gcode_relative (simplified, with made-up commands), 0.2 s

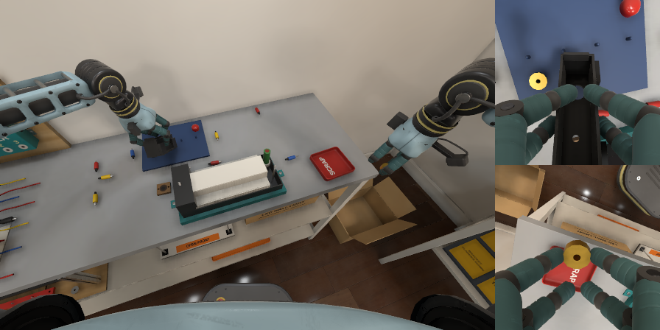R 417 -328 952, 9 7 -99, -64 77 0, 21, tips 19 -19 131, 19 18 131, -19 11 129, -19 -10 129. L 539 269 899, 18 -12 -98, 11 -98 14, 5, tips 19 13 127, 19 -8 126, -19 -25 130, -19 24 130. Base. Head 0 55. Camera 126 0 1357, 57 0 -82, 0 -100 0

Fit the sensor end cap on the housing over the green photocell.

T1 G91 G1 X0.0 Y0.0 Z0.0 A0.0 B0.0 C0.0 S5.5
T2 G91 G1 X-0.8 Y0.7 Z5.3 A0.0 B0.0 C-0.6 S3.1
